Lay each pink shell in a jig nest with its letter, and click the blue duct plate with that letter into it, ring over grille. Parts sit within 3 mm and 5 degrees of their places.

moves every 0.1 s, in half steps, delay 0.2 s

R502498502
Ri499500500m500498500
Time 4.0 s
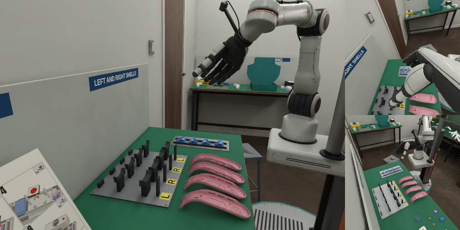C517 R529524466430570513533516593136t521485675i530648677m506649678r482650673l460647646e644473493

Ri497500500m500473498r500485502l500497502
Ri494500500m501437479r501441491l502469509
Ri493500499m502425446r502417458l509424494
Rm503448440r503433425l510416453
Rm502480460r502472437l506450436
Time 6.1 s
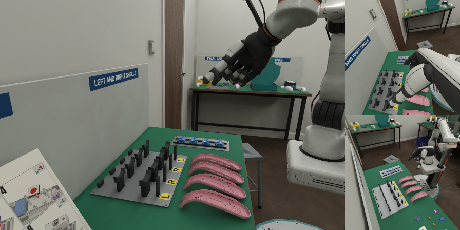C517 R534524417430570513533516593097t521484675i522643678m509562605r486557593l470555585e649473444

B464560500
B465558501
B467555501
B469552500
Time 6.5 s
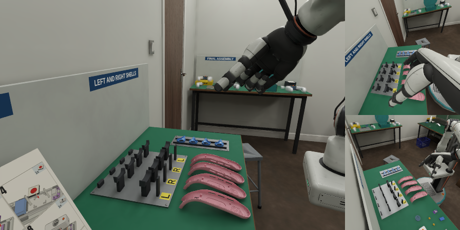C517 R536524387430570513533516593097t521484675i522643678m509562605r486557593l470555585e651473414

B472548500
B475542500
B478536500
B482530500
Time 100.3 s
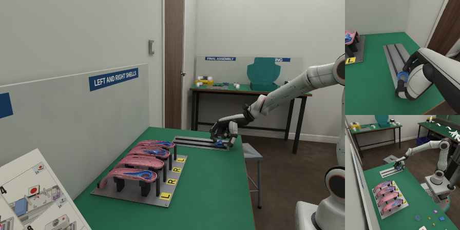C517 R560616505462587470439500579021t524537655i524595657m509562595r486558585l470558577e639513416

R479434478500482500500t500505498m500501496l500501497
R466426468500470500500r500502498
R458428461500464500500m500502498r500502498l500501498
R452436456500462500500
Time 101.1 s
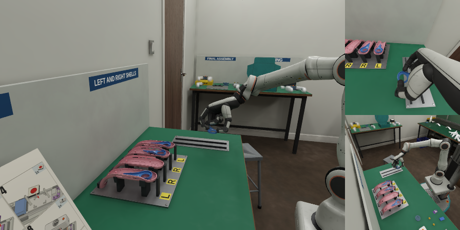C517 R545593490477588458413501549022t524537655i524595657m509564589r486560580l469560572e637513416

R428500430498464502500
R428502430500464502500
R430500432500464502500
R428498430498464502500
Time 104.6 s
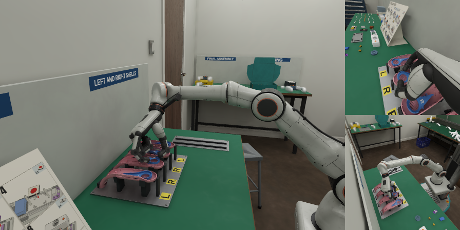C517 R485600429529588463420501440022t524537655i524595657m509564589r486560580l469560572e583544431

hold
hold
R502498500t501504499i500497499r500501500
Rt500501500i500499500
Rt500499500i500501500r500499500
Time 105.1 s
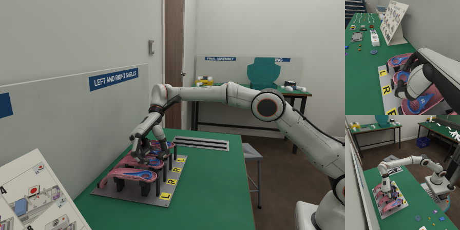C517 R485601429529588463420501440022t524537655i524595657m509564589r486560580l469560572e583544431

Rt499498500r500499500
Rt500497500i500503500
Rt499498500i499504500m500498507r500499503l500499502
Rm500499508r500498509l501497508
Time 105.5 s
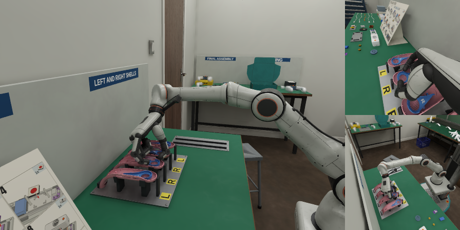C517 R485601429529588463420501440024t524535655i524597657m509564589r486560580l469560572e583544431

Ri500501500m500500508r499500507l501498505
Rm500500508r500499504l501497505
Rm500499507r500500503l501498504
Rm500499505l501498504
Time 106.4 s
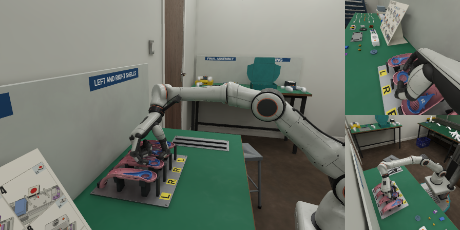C517 R485601429529588463420501440026t523534655i524600657m509562605r486558592l470555583e583544431

R503454492505516505500
R500470488509526507500
R499482484511532510500
R499492484510534512500
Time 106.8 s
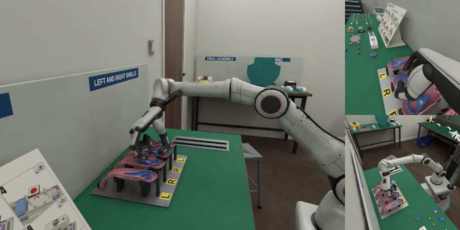C517 R484593428524590463415500447026t523534655i524600657m509562605r486557594l470556585e589536428

R499496484510536512500
R501496484510536512500
R499498482510536512500
R499498482512536512500
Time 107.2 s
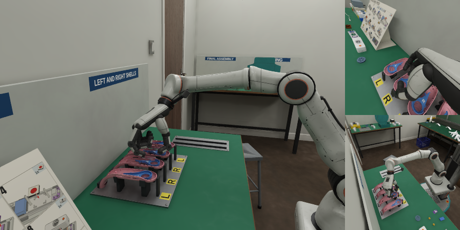C517 R482592425508593465405497470026t523534655i524600657m509562605r486557594l470556585e603524419

R499498482512536512500
R499496480512534512500
R499498482511534510500
R499498482511534510500
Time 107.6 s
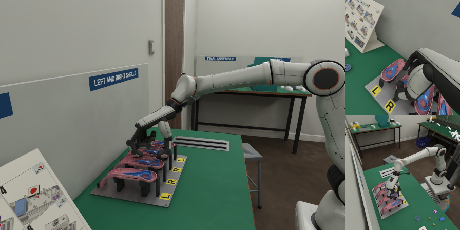C517 R481592421493596472400491495026t523534655i524600657m509562605r486557594l470556585e616517411

R499498482511532510500
R499498482511530510500
R499498484511526508500
R498498486509522507500
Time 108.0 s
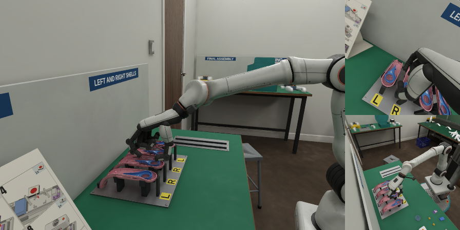C517 R479592418481597482403484519026t523534655i524599657m509562605r486557594l470556585e624514405

R498498488507520505500
R500500488505520505500
R498498488507520505500
R498498488507520505500
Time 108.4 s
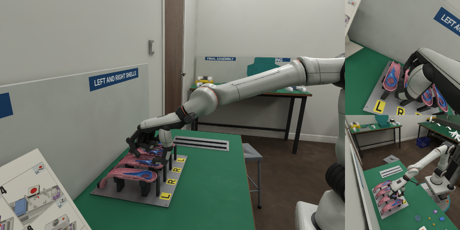C517 R478592416474596492408479534026t523534655i524600657m509562605r486557594l470556585e627513403

R498498488507520505500
R498500488507524507500
R498500486507528507500
R497500483509530507500
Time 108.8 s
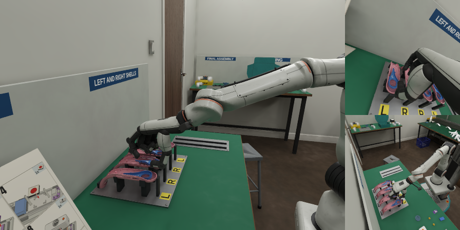C517 R477592413469595502417472548026t523534655i524599657m509562605r486557594l470556585e627513401

R495498483511532510500
R493498483511532510500
R495500483509530507500
R496502485507526505500
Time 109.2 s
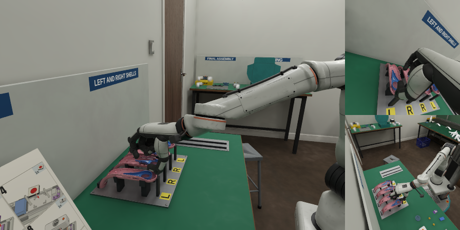C517 R476592411465593514430464562026t523534655i524600657m509562605r486557594l470556585e622514397

R497500491505518505500
R500500498504510503500
R502500500
hold
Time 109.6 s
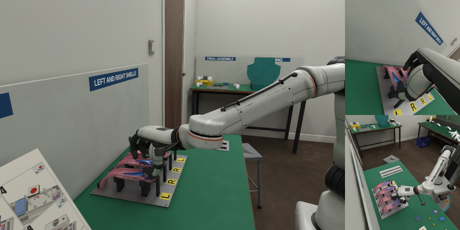C517 R475592408464590524443458570026t523534655i524599657m509562605r486557594l470556585e616516394

hold
hold
Rt511507503i499509504m500500505r500500501
Rt546529501i500534511m498508535r500498514l500500503
Rt566556487i504570503m496561570r495527562l497506535
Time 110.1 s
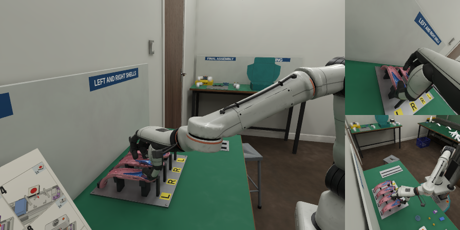C517 R475592408464590525443458571025t524534655i524600657m509562606r486557594l470556585e616516394

Rt555576465i508580483m497636543r490597571l485547562
Rt515579452i512561471m499639495r486639526l480602541
Rt489556462i511529479m501584466r493611479l477606496
Rt488526481i506508492m501516488r501539481l487552483
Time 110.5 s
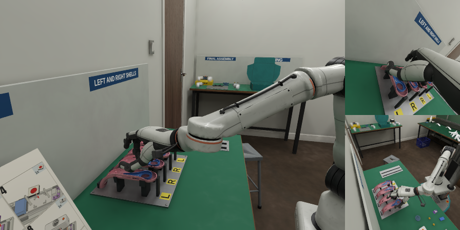C517 R475592408464590525443458571050t599604634i529685654m505667676r478623672l467585641e616516394

Rt492506498i499491509m500494506r503507494l498512491
Rt496484512i489454533m499454526r502476516l499495504
Rt486464519i486408540m500386511r505413519l504459517
Rt471447513i492390522m502370461r509371475l517406498
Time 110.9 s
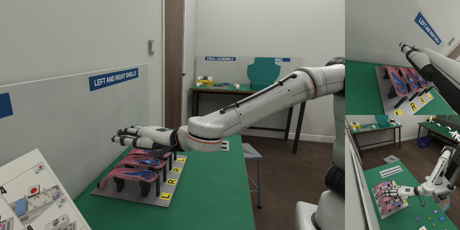C517 R475592408464590525443458571035t585643609i535694648m506705657r476694649l446663631e616516394

Rt455440496i500417501m503412434r508399430l521404457
Rt465456491i502462495m503471448r505459433l509445442
Rt480476492r501495470l508487464
Ri500495499m500500492r500500492l504499490
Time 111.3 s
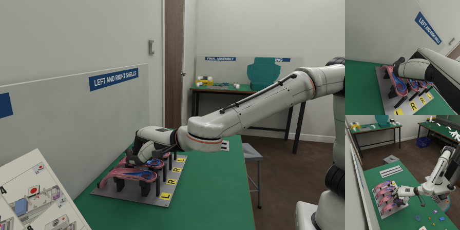C517 R475592408465590525443458571000t545578621i524574678m508564619r485557610l462557610e616516394

Rt496497497i500496499m500500497l502500494
R502502500t497498498i500498500l501501495
R502506500
R502510502
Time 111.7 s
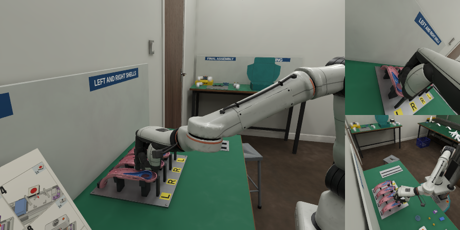C517 R475592408464590525443458571000t531564615i524568677m509562606r486557594l469554587e616516394

R502510502
R502510502
R502510500
R502510500
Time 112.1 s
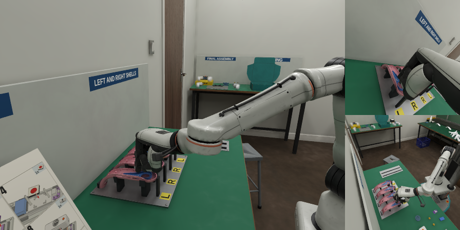C517 R474595408464590525443458571000t530563614i525567677m509562606r486557594l469555585e615517394

R502510500
R502508502
R502508502
R502508500
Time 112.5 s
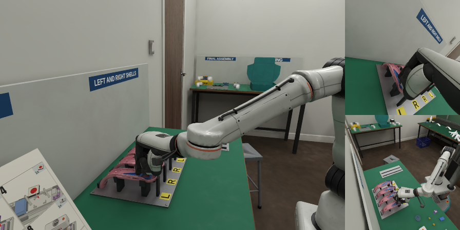C517 R474597408465590525443458571000t530563614i525567677m509562606r486557594l469555585e614517394

R502510500
R502512500
R502516500i500501500
R502520502
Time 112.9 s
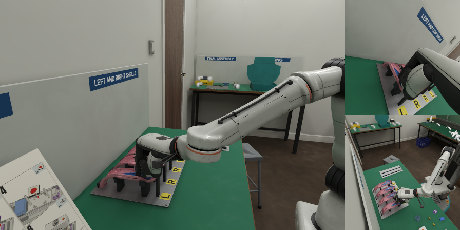C517 R474599408464590525443457571000t530563614i525567677m509562606r486557594l469555585e614517394

R502524502i500501501
R502528502i499503501
R502532502i499502500
R501538504i500499500
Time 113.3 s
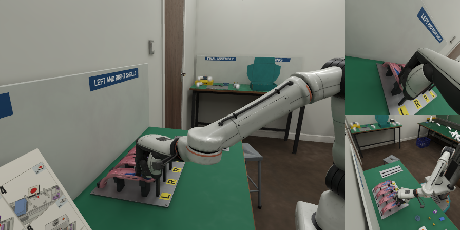C517 R474599408463589525444457570000t530563614i524569677m509562606r486557594l469555585e614517394

R501542506
R499548506i501495499
R499552506i500498499
R497500504498500498500
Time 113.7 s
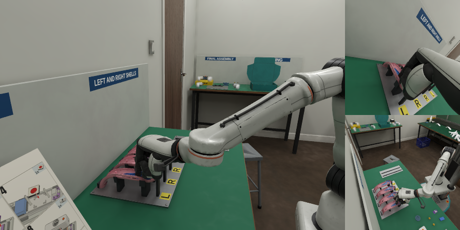C517 R475599408462589526444456570000t530563614i524570677m509562606r486557594l469555585e614517393

R499500504499500496500i499500500
R499502504i500501500
Ri500502501
hold
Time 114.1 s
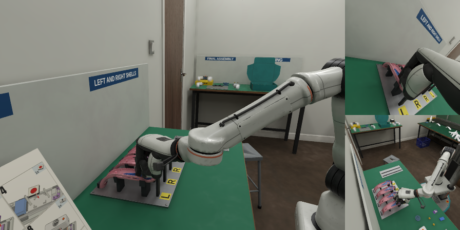C517 R474599408463589526444456570000t530563614i525566676m509562606r486557594l469555585e614517394

Ri499503501
R503498505498500498500
R503476507
R506456515
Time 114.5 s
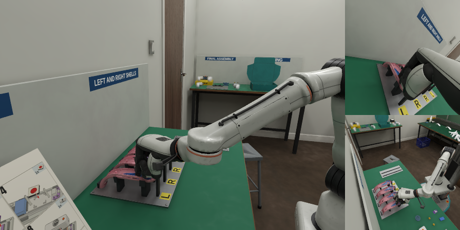C517 R474599408464590525443457570000t530563614i524568677m509562606r486557594l469555585e614517394

R513452545
R521470574498500498500i500499500
R526490595
R528508593500502498500
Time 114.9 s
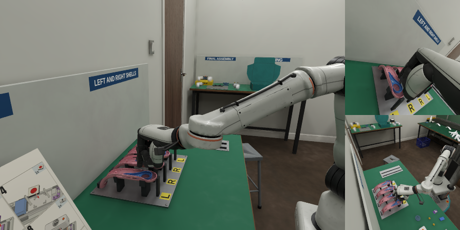C517 R477591417465590525443458571000t530563614i524569677m509562606r486557594l469555585e619515397

R523524572
R515528547
R508518524500500500500
hold
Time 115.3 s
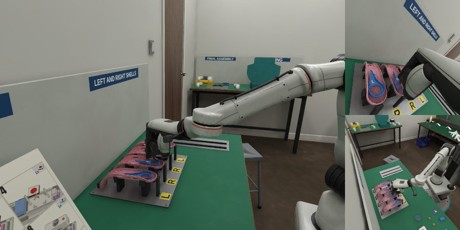C517 R481595433466591525443459571000t530563614i524568677m509562606r486557594l469555585e622514400

hold
hold
hold
hold
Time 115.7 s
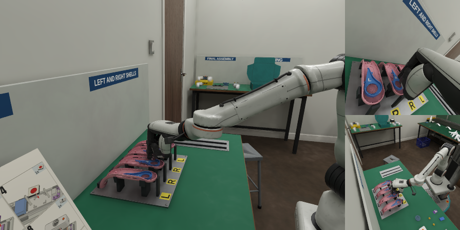C517 R481596434466591525443459571000t530563614i524568677m509562606r486557594l469555585e622514400

R500500498
R499504496502500502500
R499508496501500504500
R500510498
R502510502
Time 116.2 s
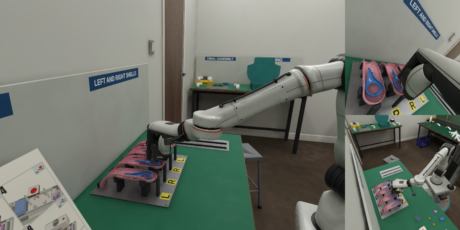C517 R481597433465590525443458571000t530563614i524568677m509562606r486557594l469555585e622514400

R502508502
R502508502i500499500
R502514500
R502518502
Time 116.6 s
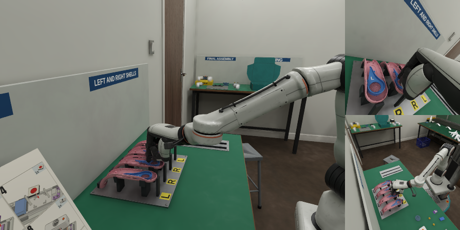C517 R480598433464590525443458571000t530563614i524568677m509562606r486557594l469555585e621515400

R502522502i500500501
R502526502
R502530502
R502534502i501496499
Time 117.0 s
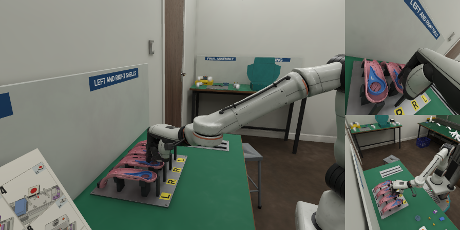C517 R480599433464590526444457571000t530563614i524569677m509562606r486557594l469555585e621515400

R502540502i500497500
R501544504i501495499
R499548504i500497499
R499552506
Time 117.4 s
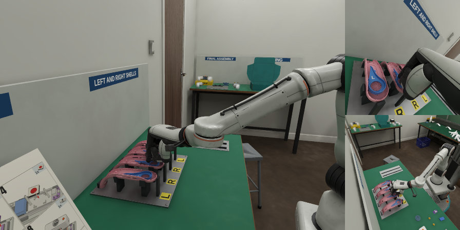C517 R481599433463589526444456570000t530563614i524570677m509562606r486557594l469555585e621515400

R497502504498500498500
R499500504499500496500i501496499
hold
Ri500498499
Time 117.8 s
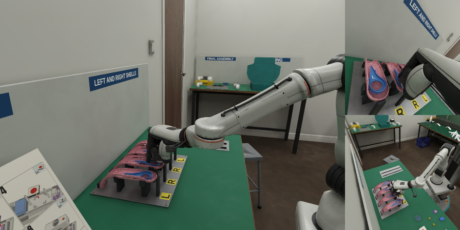C517 R480598433463589526444456570000t530563614i524568677m509562606r486557594l469555585e621515400

R502504502
hold
R504500503498500498500
R504480503i500501500
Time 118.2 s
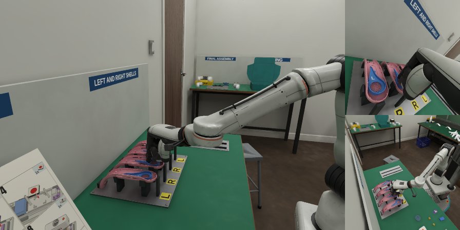C517 R480599433463589526444457570000t530562614i525566676m509562606r486557594l469555585e621515400

R505462509
R511454534
R518466564500502498500
R524490581498500498500
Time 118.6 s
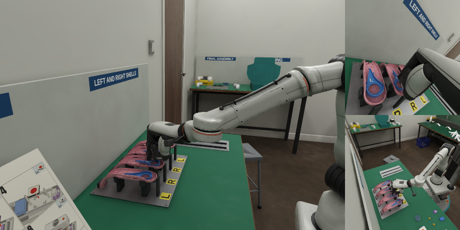C517 R481594434464590526443457571000t530562614i525564676m509562606r486557594l469555585e624514401

R523510583498500498500
R520524566
R514526541
R507516517
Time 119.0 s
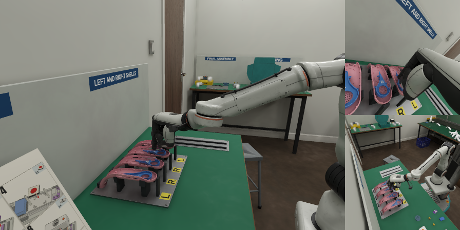C517 R485593451466591525443460571000t530562614i525564676m509562606r486557594l469555585e626513403

hold
hold
hold
R502500500
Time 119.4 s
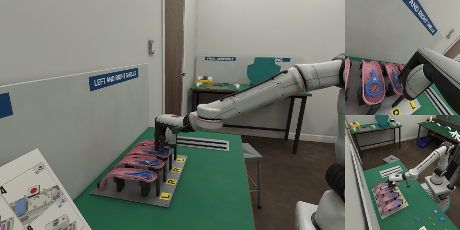C517 R486596454466591525443459571000t530562614i525564676m509562606r486557594l469555585e626513404

R500504500502500502500
R498508500
R498510500500500502500
R500510500
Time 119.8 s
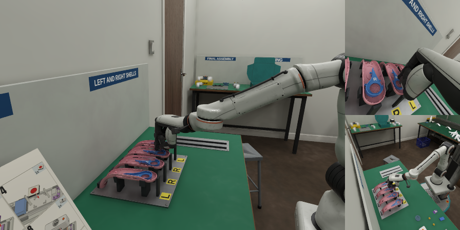C517 R486597454465590526443458571000t530562614i525564676m509562606r486557594l469555585e625514404

R504510501
R504512501i499503501
R502514500
R502520500i499503501
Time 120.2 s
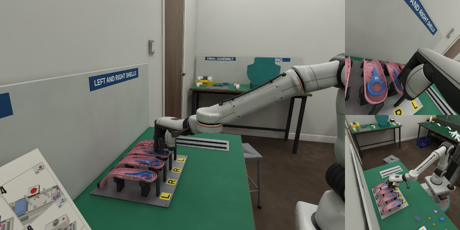C517 R485599454465590525444458571000t530562614i525565676m509562606r486557594l469555585e624514404

R502524500i499504501
R502528502i499504501
R502532502i499504501
R502536502i499505502
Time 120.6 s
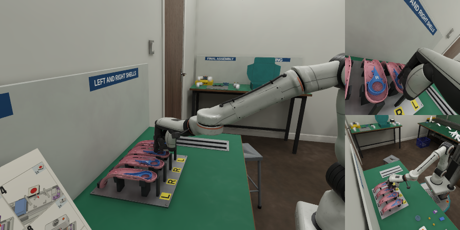C517 R486599454464590526444457571000t530562614i525566676m509562606r486557594l469555585e624514404

R501540504i499506502
R499546504i499504501
R499552506
R497502504498500498500
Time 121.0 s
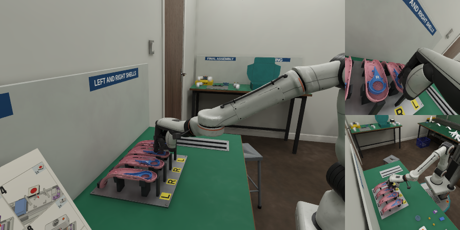C517 R486599453463589526444456570000t530563614i524569677m509562606r486557594l469555585e624514404

R499502506i500501500
hold
Ri500499500
Ri500498500
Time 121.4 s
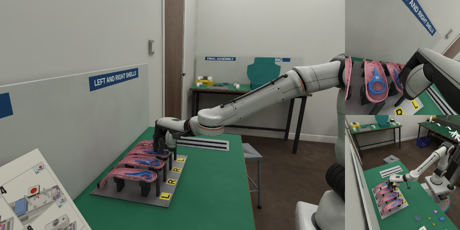C517 R485599454463589526444456571000t530563614i524570677m509562606r486557594l469555585e625514404

hold
R502500502498500498500
R502484502i500499500
R503466507
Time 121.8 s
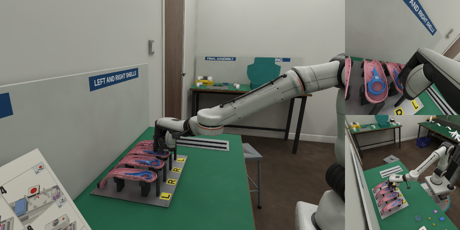C517 R485599454464589526444457571000t530563614i524569677m509562606r486557594l469555585e624514404

R508456524500500498500
R513462545
R516486563
R519510570498500500500
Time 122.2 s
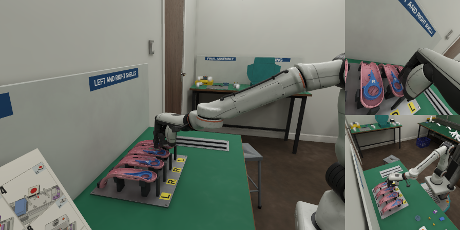C517 R486592458465590526443458571000t530563614i524568677m509562606r486557594l469555585e627513404

R516522555
R511522534500502500500
R508514515
R503504505
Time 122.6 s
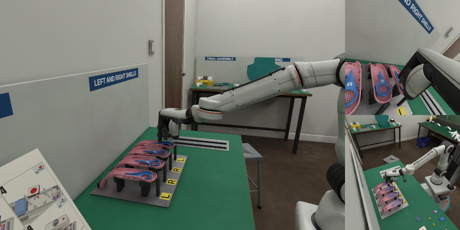C517 R489595470466591524443460571000t530563614i524568677m509562606r486557594l469555585e626514406

hold
hold
hold
hold
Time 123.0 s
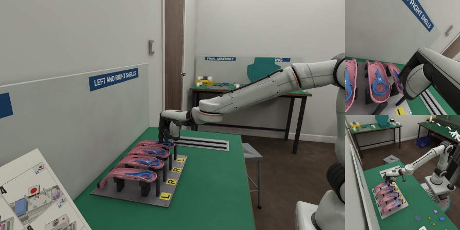C517 R490596471466591525443459572000t530563614i524568677m509562606r486557594l469555585e626514407

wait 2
R500498498
hold
R502498500
hold
R502500500
R500506498502498502500
R500510498
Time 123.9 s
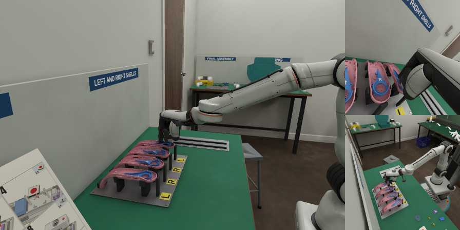C517 R490596471466591525443459572000t530563614i524568677m509562606r486557594l469555585e626514407

R502510500
R502508500
R502510500
R502510500i500499500
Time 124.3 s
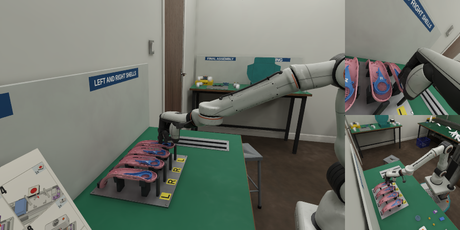C517 R489598471465590525443458571000t530563614i524568677m509562606r486557594l469555585e625514407

R502516500
R502520500
R502524500
R502528500
